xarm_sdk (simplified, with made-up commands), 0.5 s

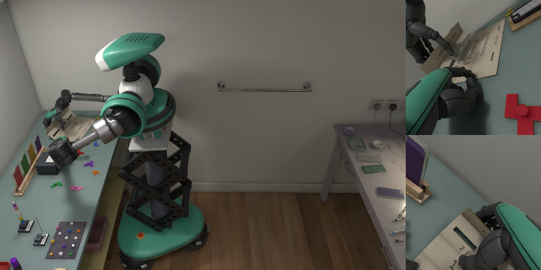R 569 -170 65, -3 0 -100, 100 9 -3, 64, tips 15 11 125, 20 91 125, 4 89 125, -13 90 122, -28 91 108. L 486 -60 -7, 9 -25 -96, -36 90 -27, 0, tips 33 -78 94, 30 -109 122, 5 -40 64, -10 -37 59, -22 -37 54. Base. Camera -362 1464 1322, 4 -79 -61, -100 -5 0
right.set_servo_cartesian([569.2, -170.3, 65.2, -178.1, 0.0, 95.2])
right.set_gripper_position(568)
right.move_thumb(14.9, 10.8, 124.9)
right.move_index(20.5, 90.5, 125.3)
right.move_middle(4.0, 89.4, 125.0)
right.move_ring(-12.7, 90.3, 122.0)
right.move_little(-28.0, 91.4, 108.5)
left.set_servo_cartesian([485.9, -59.5, -7.1, -164.5, -0.3, -158.3])
left.set_gripper_position(0)
left.move_thumb(32.9, -77.8, 94.4)
left.move_index(29.7, -108.6, 122.0)
left.move_middle(5.2, -40.4, 64.1)
left.move_ring(-9.9, -37.4, 58.5)
left.move_little(-21.6, -37.5, 54.4)
base.move(0.0, 0.0, 0.0)

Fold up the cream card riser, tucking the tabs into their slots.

right.set_servo_cartesian([584.4, -156.0, 75.6, -161.8, 0.0, 87.0])
right.set_gripper_position(648)
right.move_thumb(14.6, 2.5, 124.2)
right.move_index(21.2, 91.0, 125.4)
right.move_middle(4.0, 90.5, 125.0)
right.move_ring(-12.6, 91.3, 122.0)
right.move_little(-27.9, 92.4, 108.3)
left.set_servo_cartesian([487.7, -56.1, -20.2, -167.2, -0.2, -158.2])
left.move_thumb(32.9, -77.9, 95.0)
left.move_index(24.8, -97.8, 124.5)
left.move_middle(5.2, -39.9, 64.4)
left.move_ring(-9.9, -37.5, 58.2)
left.move_little(-21.6, -36.7, 55.2)
base.move(-0.1, 0.0, 0.0)
